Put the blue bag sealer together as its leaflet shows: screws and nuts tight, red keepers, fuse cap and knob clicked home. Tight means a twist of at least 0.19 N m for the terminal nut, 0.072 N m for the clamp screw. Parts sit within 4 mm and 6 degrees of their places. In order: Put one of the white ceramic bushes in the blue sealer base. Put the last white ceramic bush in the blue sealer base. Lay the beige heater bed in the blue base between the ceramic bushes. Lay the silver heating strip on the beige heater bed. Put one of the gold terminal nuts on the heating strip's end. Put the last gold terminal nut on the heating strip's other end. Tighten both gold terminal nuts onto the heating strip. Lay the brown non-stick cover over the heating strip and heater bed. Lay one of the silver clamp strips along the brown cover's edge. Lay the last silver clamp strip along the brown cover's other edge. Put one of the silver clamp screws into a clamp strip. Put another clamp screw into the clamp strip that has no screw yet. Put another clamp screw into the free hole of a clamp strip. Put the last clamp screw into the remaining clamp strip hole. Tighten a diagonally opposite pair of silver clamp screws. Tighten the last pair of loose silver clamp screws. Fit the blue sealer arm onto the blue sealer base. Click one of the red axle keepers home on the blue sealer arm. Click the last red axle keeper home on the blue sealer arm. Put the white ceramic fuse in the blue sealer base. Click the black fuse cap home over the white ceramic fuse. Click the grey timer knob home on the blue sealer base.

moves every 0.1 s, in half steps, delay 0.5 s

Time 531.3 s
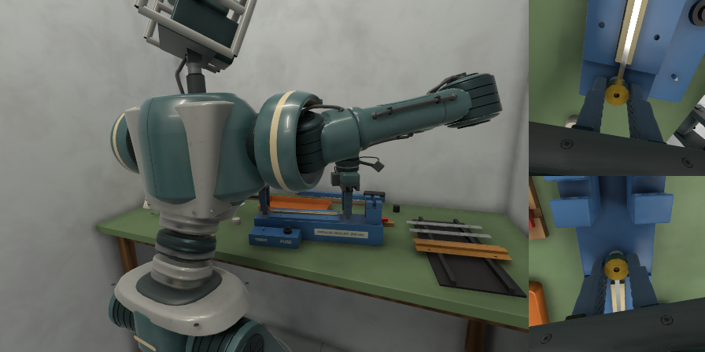C512 R557575441500600500490500401023e593498378 L497574459501600500471501404024e442491503

R500500500500450500510
R500500500500402500507
R500500500500384500500e500500500
R501500498500384500500
R501500498500382500500
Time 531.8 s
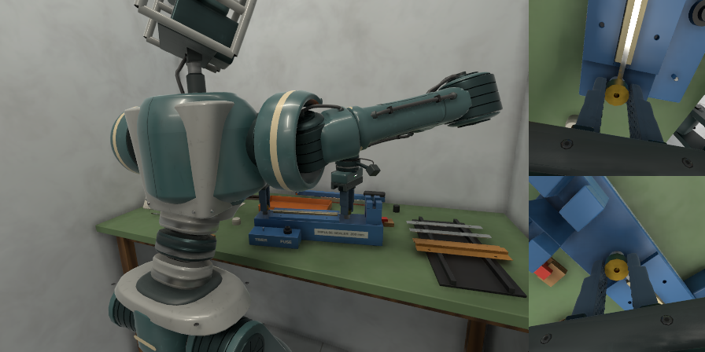C512 R557575441500600500432500427023e593497378 L497574459501600500471501404024e442491503

R500500500500390500500e500496500
R500500500500432500500
R500498500501476498500
hold
R500500500500500500500
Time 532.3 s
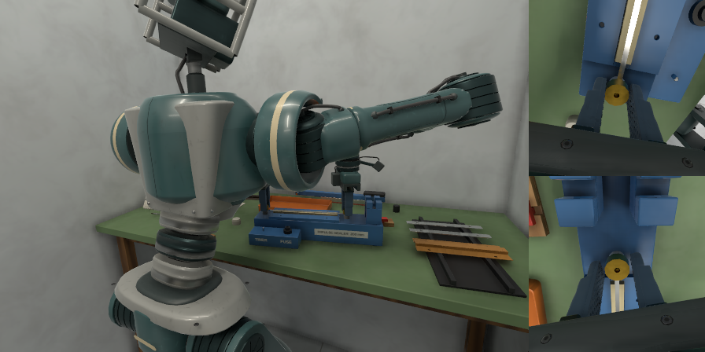C512 R557575441500600500504500400030e593498378 L497574459501600500471501404024e442491503

hold
hold
R498500499500548500482
R498500499500596500500
R500500500500616500500
